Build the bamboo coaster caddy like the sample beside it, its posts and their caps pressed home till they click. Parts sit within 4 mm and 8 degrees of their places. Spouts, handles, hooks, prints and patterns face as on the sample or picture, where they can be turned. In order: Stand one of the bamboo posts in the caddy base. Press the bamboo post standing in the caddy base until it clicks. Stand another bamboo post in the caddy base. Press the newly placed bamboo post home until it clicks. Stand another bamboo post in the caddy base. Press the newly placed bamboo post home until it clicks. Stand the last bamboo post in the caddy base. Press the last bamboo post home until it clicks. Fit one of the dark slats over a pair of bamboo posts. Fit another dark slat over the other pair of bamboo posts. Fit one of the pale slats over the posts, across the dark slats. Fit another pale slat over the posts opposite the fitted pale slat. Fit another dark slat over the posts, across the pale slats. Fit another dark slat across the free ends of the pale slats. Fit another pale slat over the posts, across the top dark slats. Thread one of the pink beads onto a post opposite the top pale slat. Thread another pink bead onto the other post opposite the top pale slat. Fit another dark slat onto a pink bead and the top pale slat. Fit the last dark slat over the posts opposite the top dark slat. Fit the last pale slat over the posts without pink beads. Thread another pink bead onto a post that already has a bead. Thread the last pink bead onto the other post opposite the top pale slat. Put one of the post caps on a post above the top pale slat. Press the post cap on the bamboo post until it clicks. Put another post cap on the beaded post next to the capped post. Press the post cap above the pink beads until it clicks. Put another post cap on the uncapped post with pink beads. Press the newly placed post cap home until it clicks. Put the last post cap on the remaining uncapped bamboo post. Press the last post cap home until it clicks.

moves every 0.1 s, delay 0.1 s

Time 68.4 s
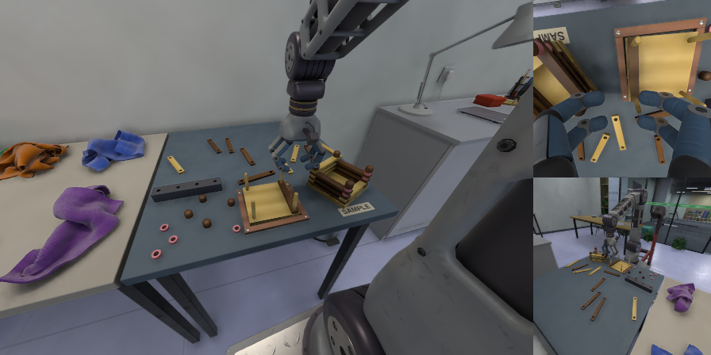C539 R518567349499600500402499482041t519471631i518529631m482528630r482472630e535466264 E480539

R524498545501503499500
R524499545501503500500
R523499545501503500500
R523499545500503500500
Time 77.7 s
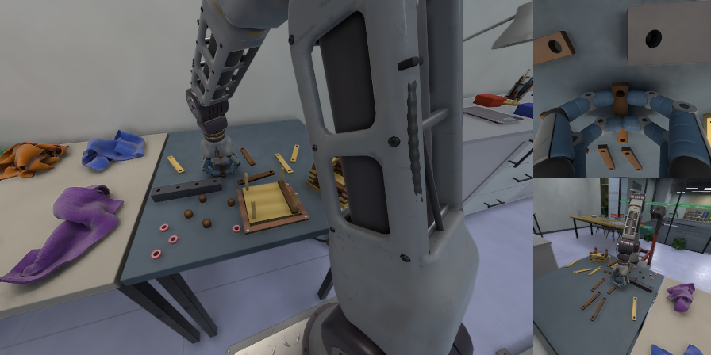C539 R458590371495598520403500475015t519483631i518514631m482507627r482494627e509477295 E480539

hold
Rt500499500i500501500m500502500r500499500
Ri500501500r500498500
Rt500495499i500505499m500505500r500495500
Rt500492500i500510500m500512502r500487502
Rt500491501i500512499m500515502r500484502
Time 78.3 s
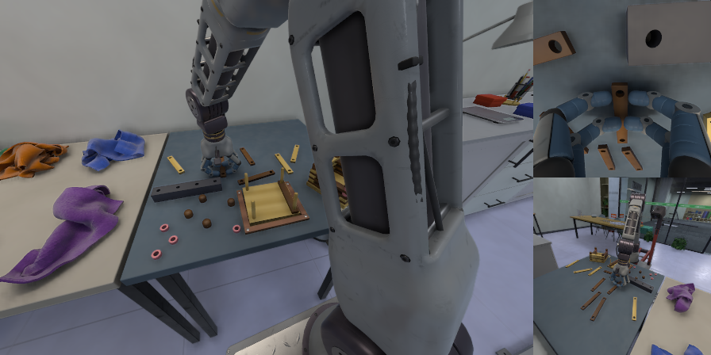C539 R458590371495598520403500475022t519479630i518517631m482511628r482490627e509477295 E480539

Rt500492501i500510500m500515502r500484503
Rm500511502
Rt500497501m500506501r500494501
hold
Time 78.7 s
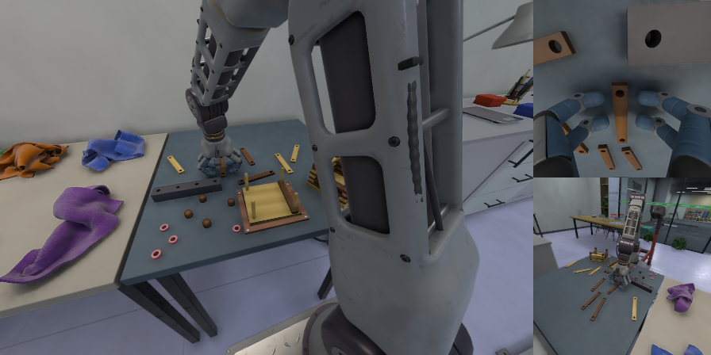C539 R458590371495598520403500475042t519470631i518528630m482527630r482473630e509477295 E480539

Rt499499501
Rt499499500
Rt499500499
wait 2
R500498501499500500500t500502500
R500493501496500499500
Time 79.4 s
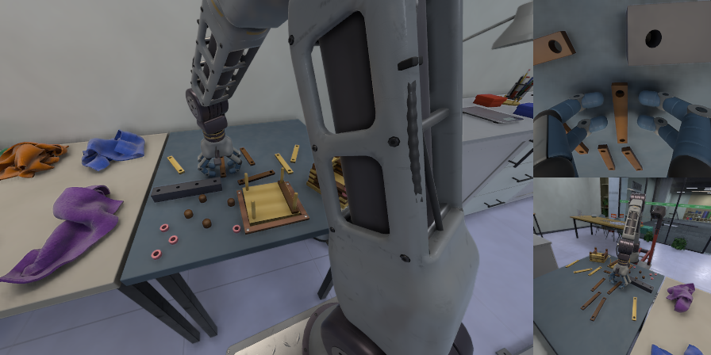C539 R458590371495598520403500475043t518470630i518528630m482528630r482472630e509477295 E480539

R499490506492500498500
R497489515489500497500
R496491519488500497500
R497494515491500498500
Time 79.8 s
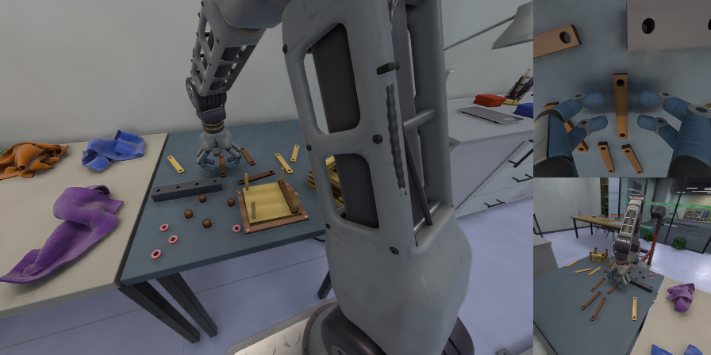C539 R457586375498600507403500475041t518472631i518528630m482528630r482472630e506481303 E480539

R498497509494500499500
R500498504
hold
hold
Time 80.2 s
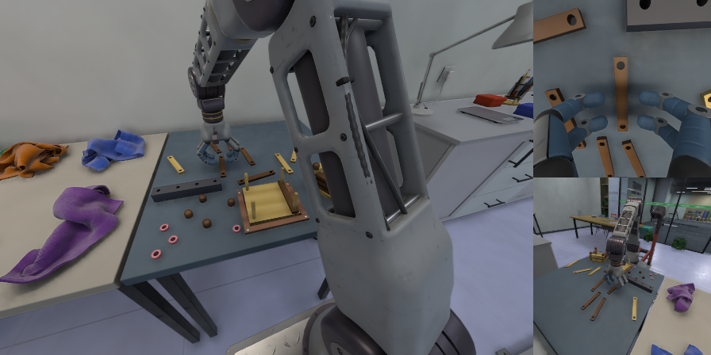C539 R457584378499600500403499475041t518472631i518528630m482528630r482472630e505483306 E480539

hold
hold
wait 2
R500508500t501503500i500497500m500497500r500503500
R500515499t501505500i500495500m500495500r500505500
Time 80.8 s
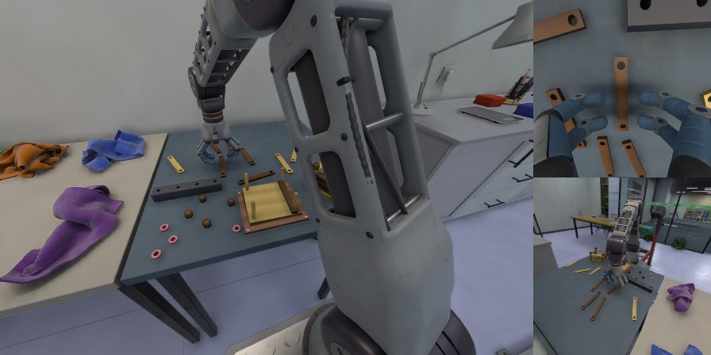C539 R457584378499600500403499475041t518472631i518528630m482528630r482472630e505483306 E480539

R500516499
R500512499t500503500i500495500m500495500r500505500
R500508500t500502500i500495500m500495500r500505500
R500504500t500502500i500495500m500495500r500505500
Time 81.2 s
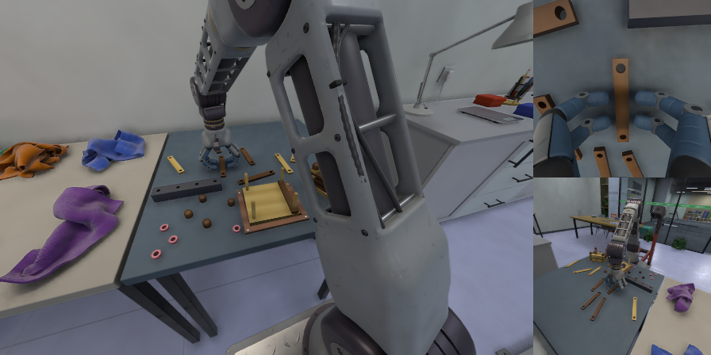C539 R457590378499600500403499475031t519476631i518524630m482523630r482477630e504485308 E480539

Rt500503500i500495500m500495500r500505500
Rt500503500i500495500m500495500r500505500
Rt500503500i500495500m500495500r500505500
Rt500504500i500495500m500495500r500505500
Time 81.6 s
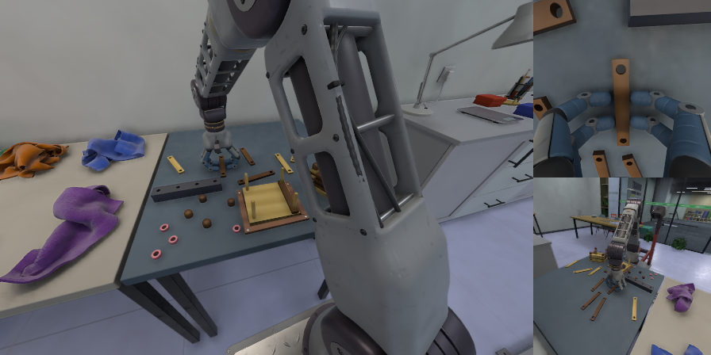C539 R457591378499600500403499475023t519479630i518518630m482517630r482482630e504485308 E480539

Rt500504500i500495500m500501500r500499500
Rt500504500i500499500m500501500r500499500
R500500500t500500499i500498498m500496498r500504498
R500494500t500503498i500494496m500491496r500509496
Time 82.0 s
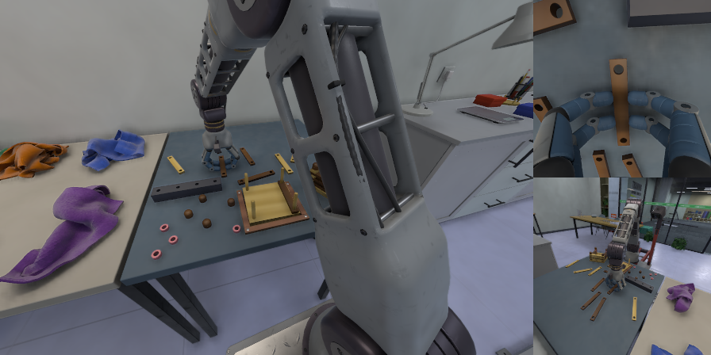C539 R457591378499600500403499475016t519483631i518515631m482517631r482483631e504485308 E480539

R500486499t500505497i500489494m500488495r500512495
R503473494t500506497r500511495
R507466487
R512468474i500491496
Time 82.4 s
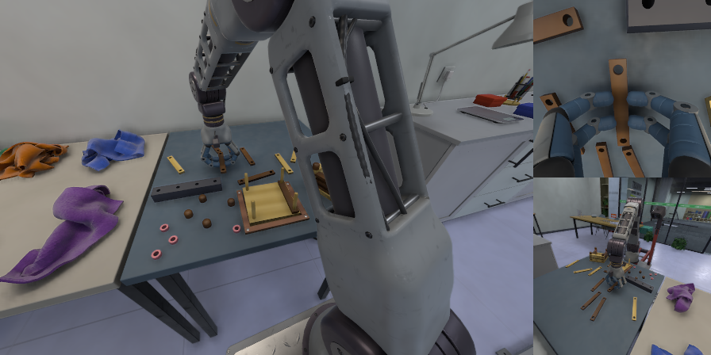C539 R458585377499600500403499475015t519483630i518513630m482515630r482484630e505483305 E480539

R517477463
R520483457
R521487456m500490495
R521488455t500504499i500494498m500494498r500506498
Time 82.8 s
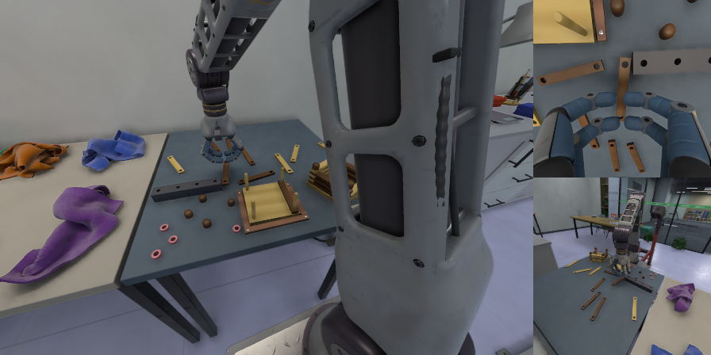C539 R464574363499600500403499475004t519487628i518507627m482508627r482492627e514474291 E480539

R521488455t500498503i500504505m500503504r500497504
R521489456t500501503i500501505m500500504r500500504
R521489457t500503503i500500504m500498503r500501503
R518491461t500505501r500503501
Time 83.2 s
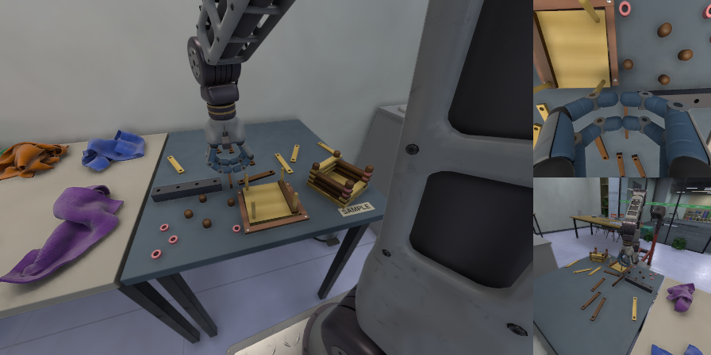C539 R475568341499600501403499475002t519488630i518507630m482507630r482492630e528467269 E480539

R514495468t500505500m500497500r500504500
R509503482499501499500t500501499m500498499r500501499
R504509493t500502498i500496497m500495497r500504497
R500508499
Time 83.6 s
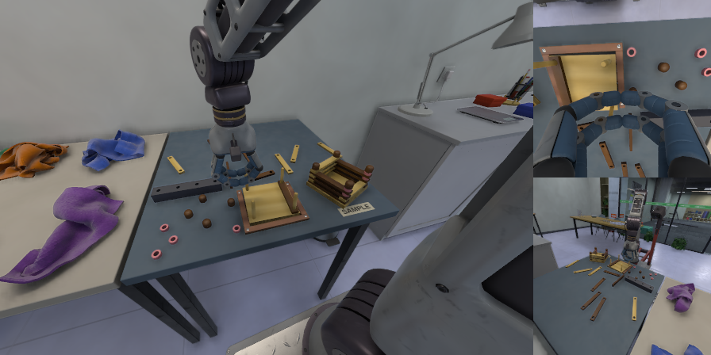C539 R480567330499600500403499476000t519492631i518506631m482506632r482493631e534466261 E480539

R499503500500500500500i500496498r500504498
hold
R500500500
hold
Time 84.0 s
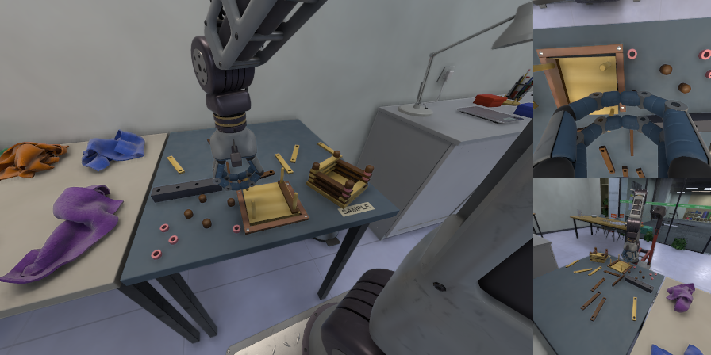C539 R480569329500600500403500476000t519492630i518505630m482505631r482493630e533466262 E480539

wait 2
R497499506t499500500i500499499m500499499r500501499
R493499515t500492501i500509500m500509500r500492500
R487501528500499500500t500482500i500520500m500520500r500481500
R481502539t500480501i500523500m500522500r500479500
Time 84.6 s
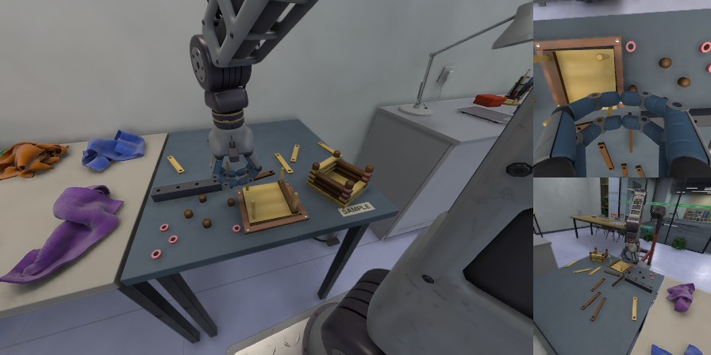C539 R478569334500600500403500476004t518488631i518508630m482509631r482490630e531467264 E480539

R478503545500499500500t500486501
R477504547t500494501i500509500
R476505548
R478508546501499500500
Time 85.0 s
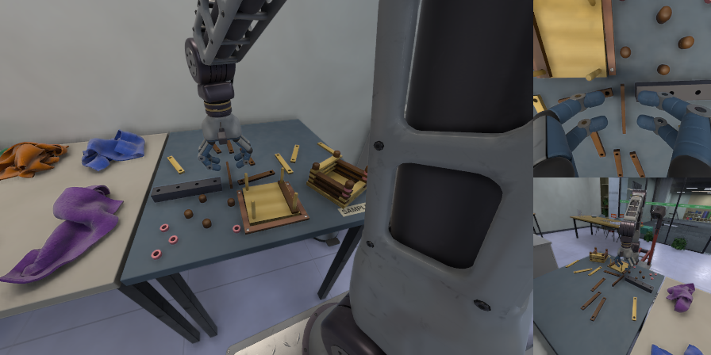C539 R468570353500600499403500475041t519471632i518528630m482528631r482472630e520470280 E480539

R484520534t500501499
R490531520
R495529509
R499520502
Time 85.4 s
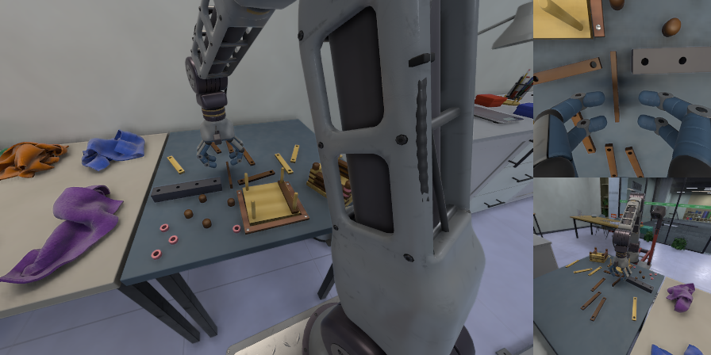C539 R462580366500600500404500474041t519471631i518529630m482529631r482471630e511476295 E480539

R500510499
hold
R500500500
hold
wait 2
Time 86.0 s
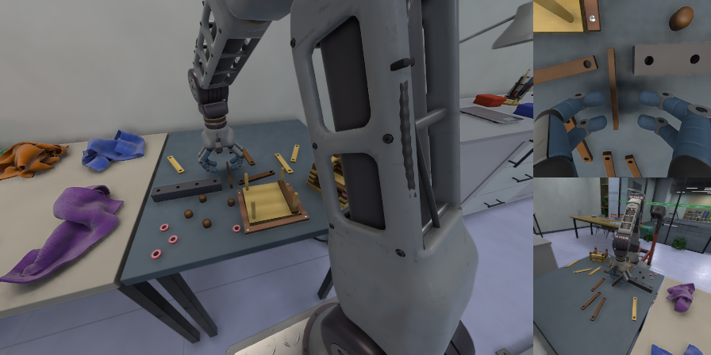C539 R462584366500600500404500474041t519472631i518529630m482529631r482471630e510477297 E480539

hold
R500506500
R500512500
R500514500
R500510500
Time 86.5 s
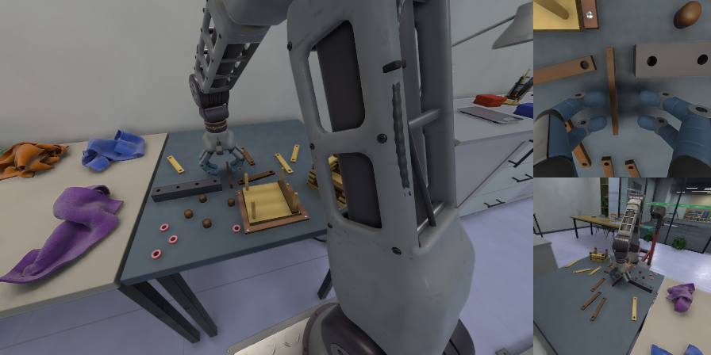C539 R462587366500600500404500474041t519472631i518529630m482529631r482471630e509478298 E480539

R499506499
R497502499
R495500499
R495499499
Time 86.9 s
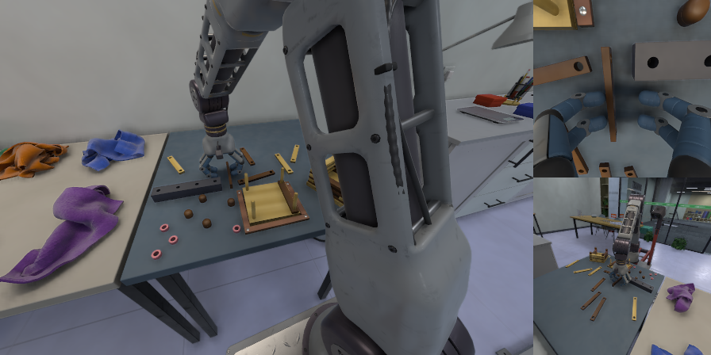C539 R461589366500600500404500474041t519472631i518529630m482529631r482471630e508479299 E480539

R495499498
R495499498
R495499499
R496498500
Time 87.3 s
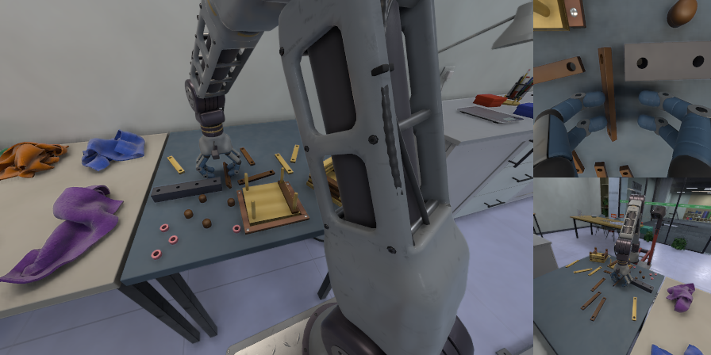C539 R459589365500600500404500474041t519472631i518529630m482529631r482471630e507479299 E480539

R500495500
R505492501
R508491502
R509493502
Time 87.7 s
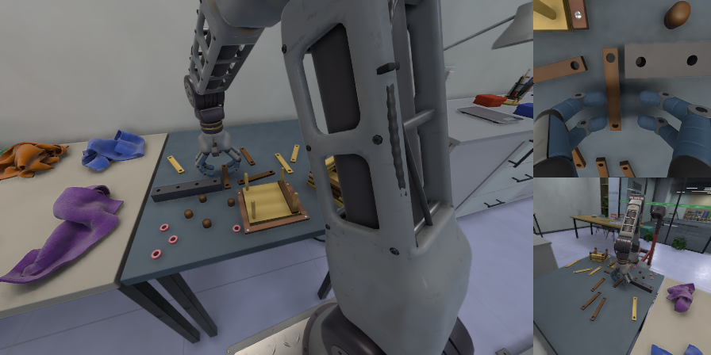C539 R459586366500600500404500474041t519472631i518529630m482529631r482471630e508478298 E480539

R506497502
R502499501
R500500500
hold
hold
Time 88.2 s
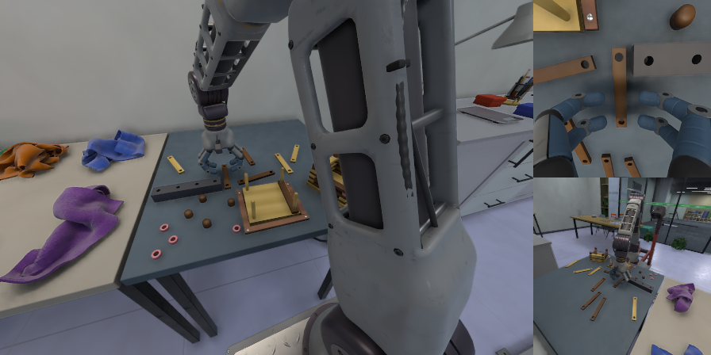C539 R462585366500600500404500474041t519472631i518529630m482529631r482471630e509478298 E480539

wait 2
R501506500t500504500i500497500m500496500r500503500
R502512500t500505500i500495500m500495500r500505500
R502514500m500495500
R501512500t500503500i500496500m500496500r500505500
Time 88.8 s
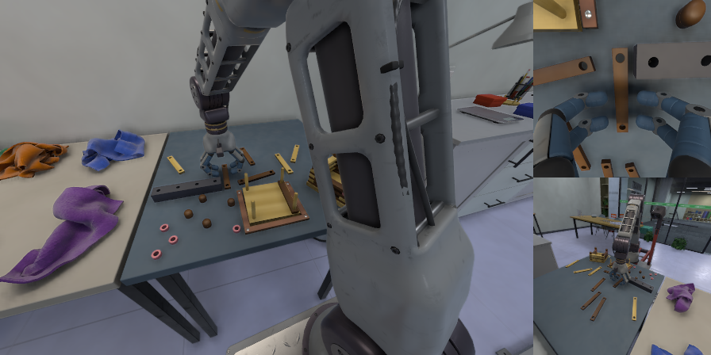C539 R462588366500600500404500474034t519475631i518526630m482525631r482474630e509478298 E480539

R500509500i500497500
R500506500t500498500i500499500r500501500
R500503500t500500499i500495499m500495498r500505499
R500503500t500501500i500499500m500499500r500501500
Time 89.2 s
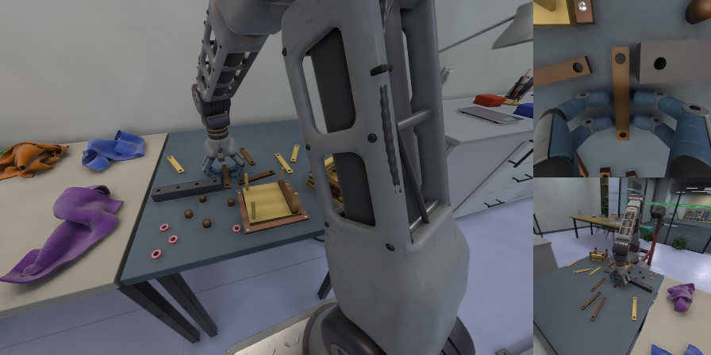C539 R462591366500600501404500474030t519477630i518522630m482522630r482477630e508479300 E480539

R500503500499500500500t500502499i500497499m500497499r500503499
R500502500t500505499i500494498m500494498r500506498
Ri500493497m500493497r500507497
Ri500496499m500496499r500504499
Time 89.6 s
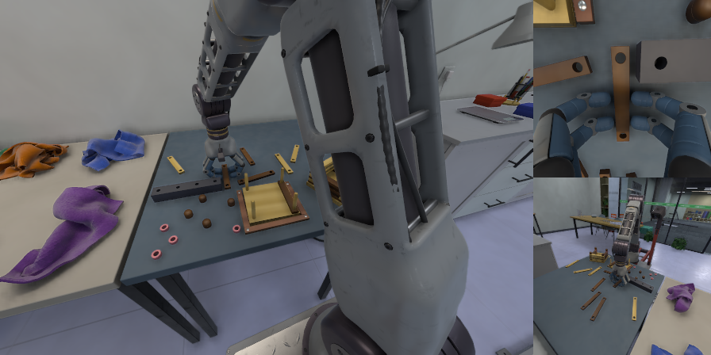C539 R462592366500600500404500474022t519480629i518518629m482517629r482482629e508479300 E480539

Rm500498500r500502500
Ri500499501
Rt500503500i500496499m500495499r500505499
R500500500t500504499i500494498m500493498r500507498
Rm500493497r500508497
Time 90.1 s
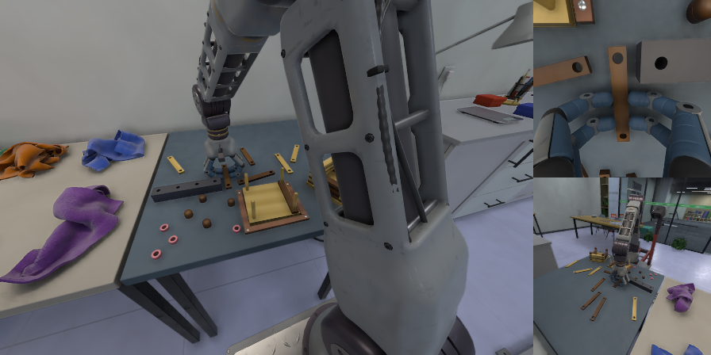C539 R462592366500600500404500474016t519483629i518515628m482515628r482484629e508479300 E480539

Rt500505499i500492498m500491497r500509497
hold
hold
Rt500505498i500493496r500509496
hold
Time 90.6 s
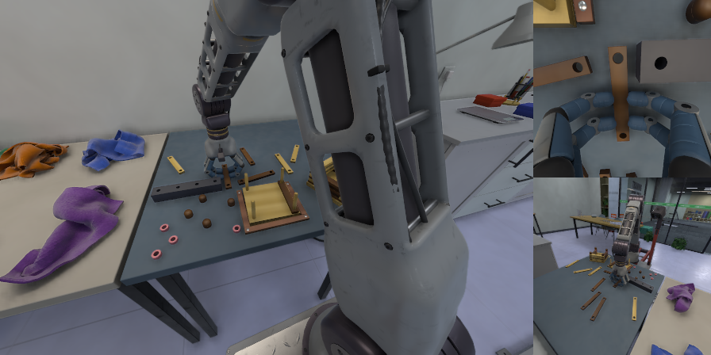C539 R462592366500600500404500474015t519484629i518514629m482515629r482484629e508479300 E480539

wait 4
R500493500
R500484500
R500470499
R502460496
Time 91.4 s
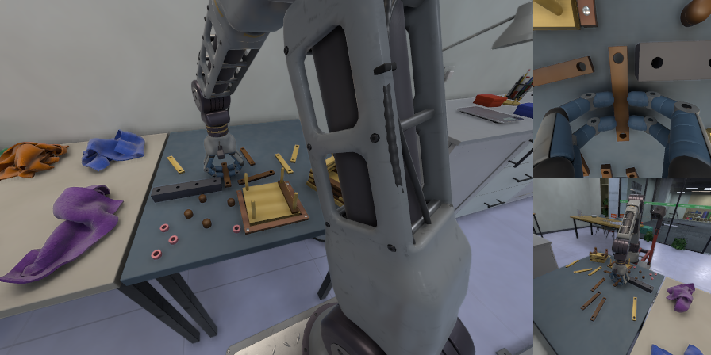C539 R462588366500600500404500474015t519484629i518514629m482515629r482484629e509478299 E480539

R508459483
R515467469
R519478459500501500500
R522487455
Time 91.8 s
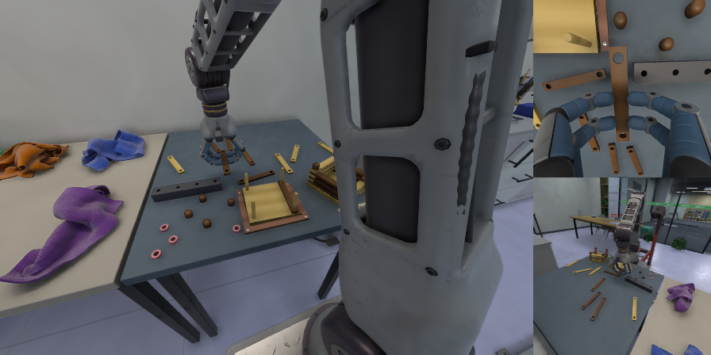C539 R466572359499600500404499474015t519484629i518514629m482515629r482484629e516473288 E480539

R523491454
R522492454500501500500
R520494458
R517497465
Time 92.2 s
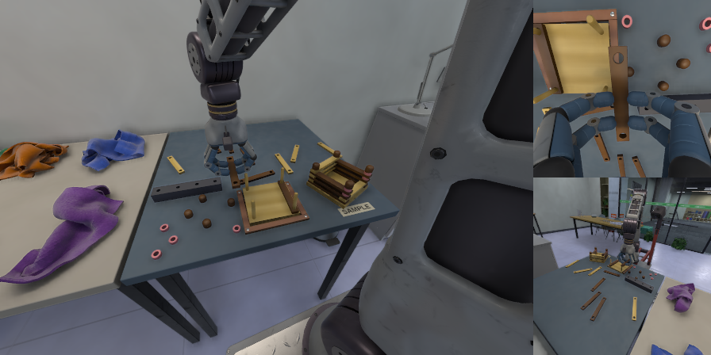C539 R475567339499600501403499475015t519484629i518514629m482515629r482484629e528467269 E480539

R510504479
R504509492
R501508498
R500503500
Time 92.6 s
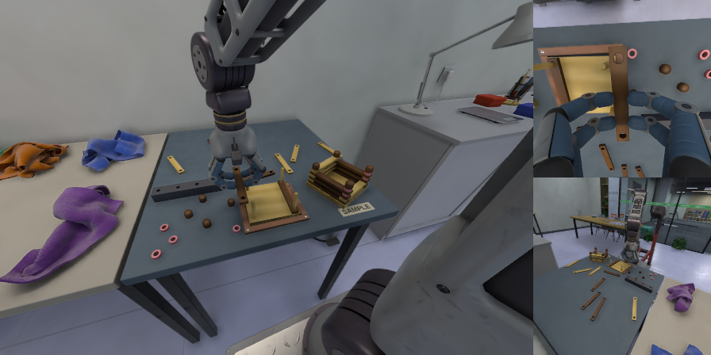C539 R480569329499600501403499475015t519484629i518514629m482515629r482484629e533466261 E480539

hold
hold
hold
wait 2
R509504509500502500500
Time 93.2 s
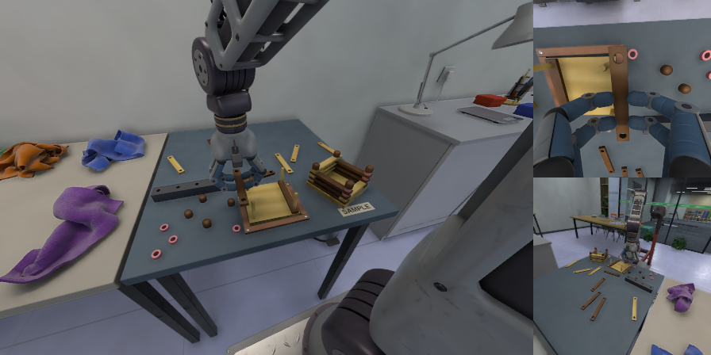C539 R480569329499600500403499475015t519484629i518514629m482515629r482484629e533466262 E480539

R517507516
R514508512499502500500
R505508504
R501509500
